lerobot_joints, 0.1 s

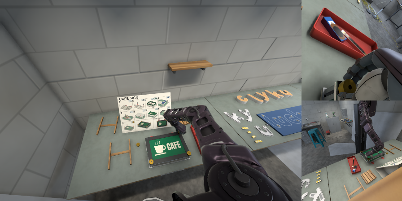R joints 60 43 -111 50 78 -77 154, 407 -436 896, 0 0 -100, -71 -71 0, 19, tips 15 23 104, 20 53 105, 6 55 106, -9 35 47, -18 35 43. Torso joints 878. Base. Head -28 42. Camera 127 -44 1605, 66 -34 -67, -47 -89 0
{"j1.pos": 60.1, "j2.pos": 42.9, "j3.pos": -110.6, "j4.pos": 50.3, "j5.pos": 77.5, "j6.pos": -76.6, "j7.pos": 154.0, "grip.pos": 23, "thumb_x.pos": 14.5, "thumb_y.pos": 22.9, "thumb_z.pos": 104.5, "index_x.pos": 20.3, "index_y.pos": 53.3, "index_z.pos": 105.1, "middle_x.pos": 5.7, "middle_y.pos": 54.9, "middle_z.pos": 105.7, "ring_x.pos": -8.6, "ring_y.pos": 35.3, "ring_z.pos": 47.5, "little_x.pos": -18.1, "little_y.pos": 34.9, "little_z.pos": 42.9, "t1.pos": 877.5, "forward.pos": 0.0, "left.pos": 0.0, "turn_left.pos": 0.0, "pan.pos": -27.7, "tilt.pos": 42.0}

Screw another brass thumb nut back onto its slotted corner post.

{"j1.pos": 59.8, "j2.pos": 38.1, "j3.pos": -112.5, "j4.pos": 37.5, "j5.pos": 89.8, "j6.pos": -79.0, "j7.pos": 155.1, "grip.pos": 6, "thumb_x.pos": 13.5, "thumb_y.pos": 22.9, "thumb_z.pos": 104.5, "index_x.pos": 21.3, "index_y.pos": 53.4, "index_z.pos": 105.1, "middle_x.pos": 5.7, "middle_y.pos": 55.9, "middle_z.pos": 105.7, "ring_x.pos": -7.6, "ring_y.pos": 35.3, "ring_z.pos": 47.5, "little_x.pos": -17.6, "little_y.pos": 34.2, "little_z.pos": 43.4, "t1.pos": 878.3, "forward.pos": -0.1, "left.pos": 0.1, "turn_left.pos": 0.0, "pan.pos": -27.7, "tilt.pos": 42.0}
